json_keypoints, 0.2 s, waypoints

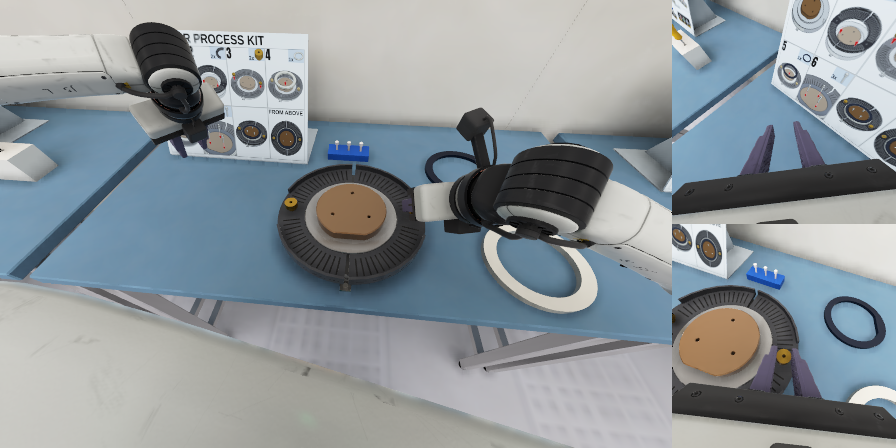R 477 -56 80, 60 24 -77, 38 -93 0, 25. L 493 455 114, 32 56 -77, 87 -50 0, 36. Camera 142 19 413, 59 16 -79, 26 -97 0
{"right": {"points": [405.5, -84.8, 171.7, 468.5, -35.2, 79.5, 485.5, -77.2, 79.7]}, "left": {"points": [454.0, 388.1, 206.2, 517.0, 440.9, 114.4, 468.6, 468.9, 114.3]}}

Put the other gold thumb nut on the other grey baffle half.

{"right": {"points": [405.5, -84.9, 165.7, 473.2, -46.9, 73.6, 480.7, -65.5, 73.6]}}
